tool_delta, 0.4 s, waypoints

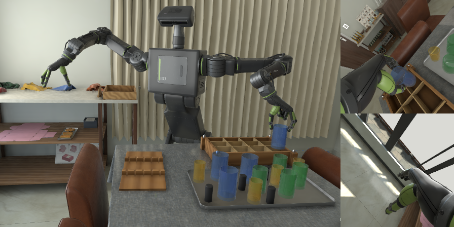R -568 211 1392, 0 100 0, -87 0 -49, 96, tips 15 -12 123, 21 106 124, 4 106 125, -13 107 122, -28 104 102. L 477 313 1113, 0 100 0, -98 0 19, 52, tips 15 -12 124, 24 -80 125, 6 -79 125, -10 -42 56, -22 -42 51. Base. Camera 1219, 1 24 97, 100 -4 0

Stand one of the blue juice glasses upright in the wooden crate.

R500500500t500500500 L500505520501501500485t501482498i499509499m500508498r500501500l500500500
